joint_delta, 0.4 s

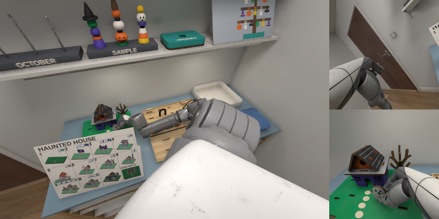R joints 13 51 -51 92 -12 -34 139, 627 -323 855, 43 53 -73, 73 -68 -7, 0, tips 17 40 135, 18 61 135, 7 48 68, -12 46 60. L joints -10 52 -20 132 -7 -50 57, 520 354 1042, 46 0 -89, -89 0 -46, 104, tips 9 10 133, 25 -112 135, 6 -113 135, -11 -113 131. Torso joints 872. Base. Head -58 47. Camera 96 -68 1570, 36 -58 -73, -85 -53 0

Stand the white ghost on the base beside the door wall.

R501504500505504497499510t499491500i499509500m500500504r500499506 B500500500
